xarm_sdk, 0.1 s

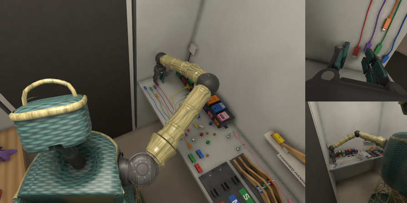R 861 -347 57, 0 0 -100, -45 90 0, 46. Base. Camera -158 -211 1180, 58 -6 -81, -2 -100 6
arm.set_servo_cartesian([861.1, -346.9, 57.3, -179.8, -0.1, -153.6])
arm.set_gripper_position(350)
base.move(0.0, 0.0, 0.0)

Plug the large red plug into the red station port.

arm.set_servo_cartesian([857.9, -346.4, 41.8, -179.9, -0.1, -153.6])
arm.set_gripper_position(175)
